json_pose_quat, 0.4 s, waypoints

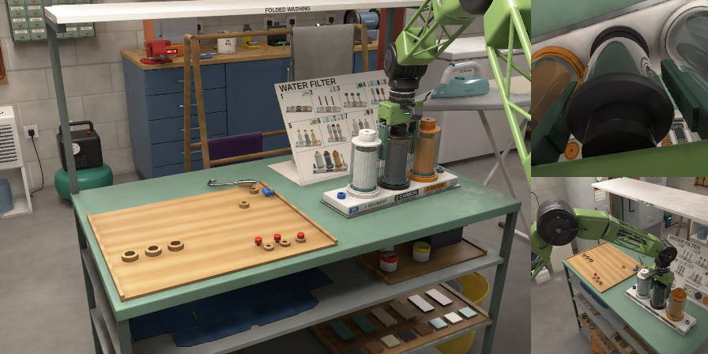R 953 -163 120, 0 0 -100, -22 98 0, 86. Base. Camera -224 540 592, 89 -26 -38, -28 -96 0
{"arm": {"position": [0.953, -0.163, 0.120], "rotation": [0.000, -0.110, 0.994, 0.000], "gripper": 0.086}, "base": [0.000, 0.000, 0.000]}

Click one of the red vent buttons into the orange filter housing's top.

{"arm": {"position": [0.953, -0.163, 0.146], "gripper": 0.087}}
